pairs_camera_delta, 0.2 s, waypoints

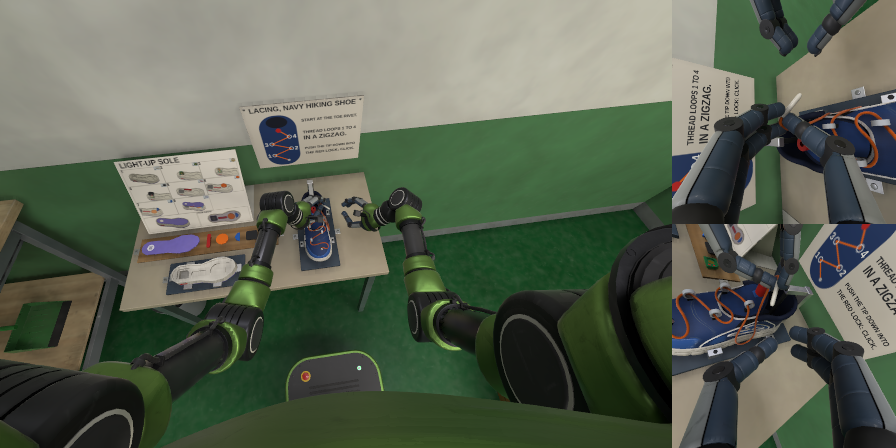R 37 -51 981, -67 -26 69, 23 -96 -14, 13, tips 0 -16 145, 12 14 146, -12 14 147. L -55 -67 979, 50 -35 80, -5 90 42, 0, tips 0 7 145, 12 -7 147, -12 -3 146. Base. Head -8 60. Camera 1003, 0 -50 -87

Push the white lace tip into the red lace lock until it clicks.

R: position x=-1 y=+1 z=-1 rotation rx=+3.2 ry=-1.2 rz=-3.6 grip=+1 thumb thumb_x=+0 thumb_y=+0 thumb_z=+0 index index_x=+0 index_y=+0 index_z=+0 middle middle_x=+0 middle_y=+0 middle_z=+0 | L: position x=-6 y=-3 z=-1 rotation rx=+5.4 ry=-3.7 rz=+9.7 thumb thumb_x=+0 thumb_y=-11 thumb_z=-6 index index_x=+0 index_y=+11 index_z=-5 middle middle_x=+0 middle_y=+8 middle_z=-4 | base forward=+0 left=+0 turn_left=+0.0
